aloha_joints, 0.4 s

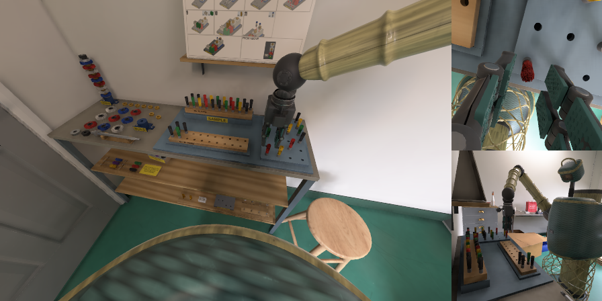R joints 145 25 47 122 -50 -59 64, 564 -38 110, 0 0 -100, 5 -100 0, 34. Torso joints 418. Base. Camera 127 20 486, 66 17 -73, 25 -97 0
[2.532, 0.430, 0.820, 2.133, -0.870, -1.026, 1.114, 0.30, 0.418, 0.000, 0.000, 0.000]

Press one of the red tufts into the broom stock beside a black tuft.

[2.517, 0.416, 0.800, 2.145, -0.891, -0.990, 1.126, 0.22, 0.418, 0.000, 0.000, 0.000]
